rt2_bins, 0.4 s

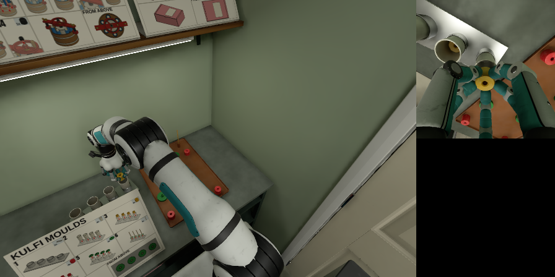R 720 155 131, 0 0 -100, -22 -97 0, 27, tips 0 -22 146, 20 -6 145, 12 16 146, -13 18 146, -21 -7 146. Base. Camera 12 141 912, 59 -42 -69, -57 -82 0

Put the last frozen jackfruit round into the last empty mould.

0 128 127 126 129 128 128 236 128 128 128 128 128 128 128 128 128 128 128 128 128 128 128 128 128 128
